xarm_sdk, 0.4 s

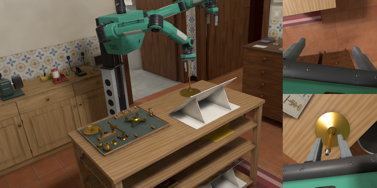R 567 92 192, 13 -21 -97, -88 -48 -2, 36. L 623 420 483, 0 0 -100, -77 64 0, 110. Base. Camera 1444 -1738 902, -54 74 -40, 83 55 -10
right.set_servo_cartesian([566.9, 91.6, 192.3, -179.0, -14.2, -61.8])
right.set_gripper_position(275)
left.set_servo_cartesian([622.9, 420.5, 483.1, 179.7, -0.1, -129.9])
left.set_gripper_position(850)
base.move(0.0, 0.0, 0.0)

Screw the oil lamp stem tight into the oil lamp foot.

right.set_servo_cartesian([566.7, 90.9, 150.4, -179.3, -36.4, -18.8])
left.set_servo_cartesian([623.4, 419.6, 483.1, 179.7, -0.1, -130.0])
base.move(0.0, 0.1, 0.0)
